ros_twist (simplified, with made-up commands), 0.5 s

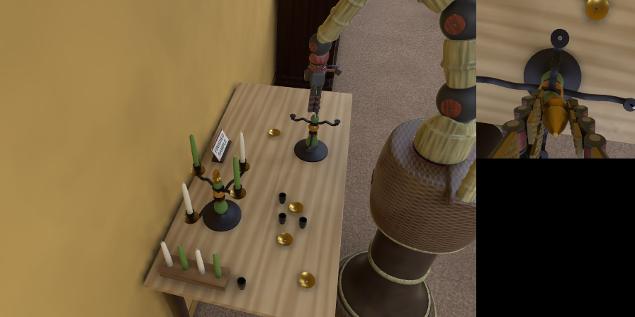R 485 -263 254, 0 0 -100, 29 -96 0, 26. Base. Camera 301 1000 1177, 28 -66 -70, -94 -35 -5

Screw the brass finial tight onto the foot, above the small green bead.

twist: {linear: {x: -0.025, y: 0.009, z: -0.014}, angular: {x: 0.00, y: 0.00, z: 0.00}}
gripper: {position: 0.000}
cmd_vel: {linear: {x: 0.000, y: 0.000}, angular: {z: 0.000}}
